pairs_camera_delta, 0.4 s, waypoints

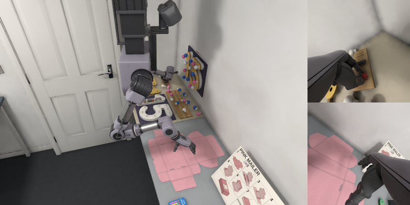R 194 303 1394, 2 84 54, 100 -5 4, 96, tips 15 -12 123, 26 105 124, 5 106 125, -16 106 122, -40 102 103. L 132 -217 2253, 2 77 63, 39 58 -72, 1, tips 14 -34 125, 21 -57 126, 5 -43 67, -11 -40 59, -27 -38 54. Base. Camera 2082, -2 -78 -63

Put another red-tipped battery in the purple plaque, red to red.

R: position x=+0 y=+0 z=-1 thumb thumb_x=+0 thumb_y=+0 thumb_z=+0 | L: position x=-3 y=-14 z=-20 rotation rx=+0.0 ry=-0.4 rz=-0.3 grip=-1 thumb thumb_x=+1 thumb_y=-9 thumb_z=-2 index index_x=-1 index_y=+8 index_z=-3 middle middle_x=+0 middle_y=-1 middle_z=-3 ring ring_x=+0 ring_y=-1 ring_z=-1 little little_x=+0 little_y=-1 little_z=-1 | base forward=+0 left=+0 turn_left=+0.0
